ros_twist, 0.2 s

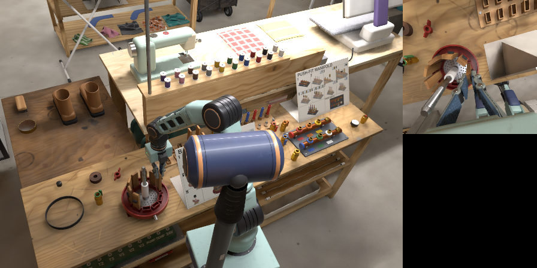R 423 182 186, 0 0 -100, 17 -99 0, 11. Base. Camera -443 394 1378, 63 -28 -72, -33 -94 8

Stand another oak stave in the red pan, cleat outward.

twist: {linear: {x: 0.000, y: 0.000, z: -0.041}, angular: {x: -0.03, y: 0.03, z: 0.00}}
gripper: {position: 0.000}
cmd_vel: {linear: {x: 0.000, y: 0.000}, angular: {z: 0.00}}
